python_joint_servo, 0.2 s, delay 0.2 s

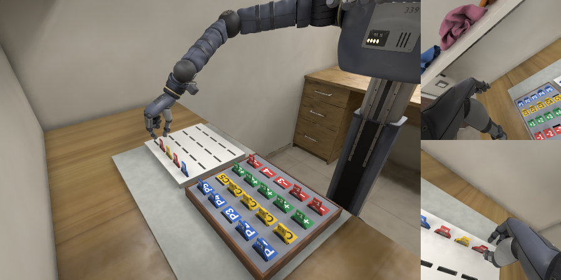R joints 76 56 -98 78 53 -39 54, 655 -401 951, 6 0 -100, 98 -18 6, 8, tips 15 30 125, 15 63 126, 6 43 74, -10 40 66, -21 39 60. L joints 102 25 -66 90 67 -102 58, 580 82 1328, 0 0 -100, -100 0 0, 96, tips 15 12 123, 21 -106 124, 4 -106 125, -13 -107 122, -28 -104 102. Torso joints 799. Base. Camera 917 211 1325, -52 -67 -53, -78 63 -3
right.servo_j([1.333, 0.983, -1.712, 1.357, 0.919, -0.680, 0.944])
right.gripper.move(0.008)
right.move_thumb(0.015, 0.030, 0.125)
right.move_index(0.015, 0.063, 0.126)
right.move_middle(0.006, 0.043, 0.074)
right.move_ring(-0.010, 0.040, 0.066)
right.move_little(-0.021, 0.039, 0.060)
left.servo_j([1.784, 0.431, -1.157, 1.572, 1.172, -1.779, 1.017])
left.gripper.move(0.096)
left.move_thumb(0.015, 0.012, 0.123)
left.move_index(0.021, -0.106, 0.124)
left.move_middle(0.004, -0.106, 0.125)
left.move_ring(-0.013, -0.107, 0.122)
left.move_little(-0.028, -0.104, 0.102)
torso.move(0.799)
base.move(0.000, 0.000, 0.000)

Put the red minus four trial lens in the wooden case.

right.servo_j([1.328, 0.980, -1.712, 1.354, 0.913, -0.678, 0.950])
right.move_middle(0.006, 0.044, 0.074)
right.move_ring(-0.010, 0.041, 0.065)
